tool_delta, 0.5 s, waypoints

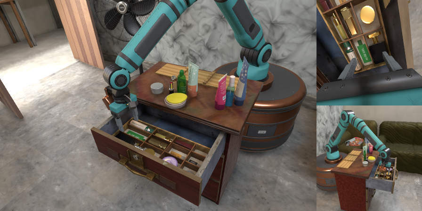R -175 577 670, 4 100 -4, -65 0 -76, 76. Camera 1152, -5 59 80, 100 8 0

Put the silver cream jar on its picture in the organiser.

R486341384490532549506
